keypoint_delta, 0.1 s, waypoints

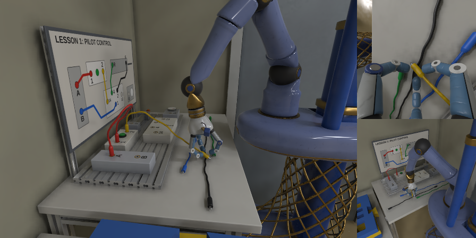R 95 359 650, 21 98 -7, -92 22 33, 27, tips 0 -23 132, 18 10 131, -17 10 131. Base. Camera 378, 0 32 95, 100 1 0

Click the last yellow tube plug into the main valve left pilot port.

R500508501504499497496502500t500500500i503502502m496501502 B500500500
